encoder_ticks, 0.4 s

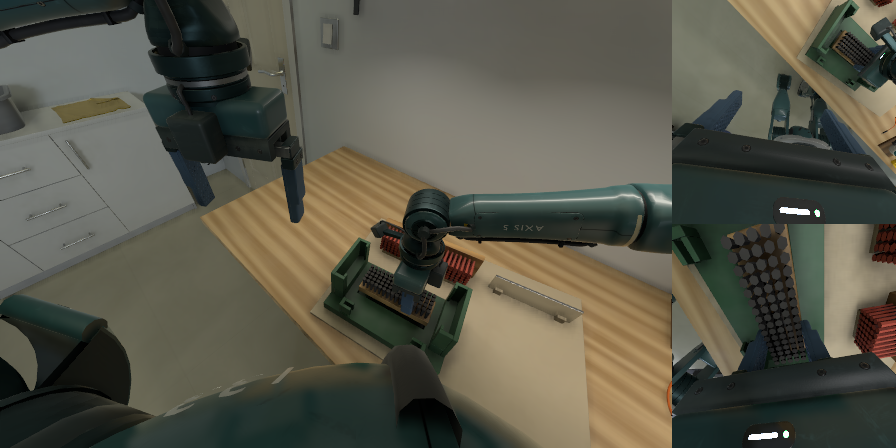R joints 93 21 -109 104 -90 78 11, 391 -62 874, -4 -10 -99, 95 -31 -1, 45. L joints 128 52 -94 126 -55 97 -105, 305 178 1137, 0 0 -100, 0 -100 0, 110. Torso joints 392. Base. Camera 109 20 1323, 69 18 -70, 25 -97 0
3103,2286,809,3235,1020,2937,2172,45,3508,2638,981,3477,1419,3156,857,110,392,0,0,2048

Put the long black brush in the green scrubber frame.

3098,2284,807,3230,1016,2933,2175,36,3508,2638,981,3477,1419,3156,857,110,392,0,0,2048
